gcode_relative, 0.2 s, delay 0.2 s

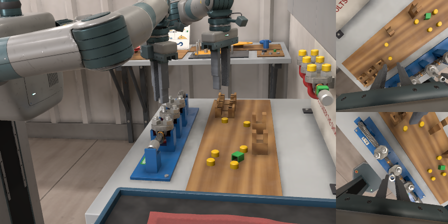R 498 20 123, 0 0 -100, 75 -66 0, 23. L 656 154 131, 1 0 -100, -45 -89 0, 35. Camera 818 -1006 447, -27 91 -33, 96 26 -6

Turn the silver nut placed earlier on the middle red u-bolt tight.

T1 G91 G1 X0.4 Y-0.4 Z-9.2 A0.0 B0.0 C0.0 S1.1
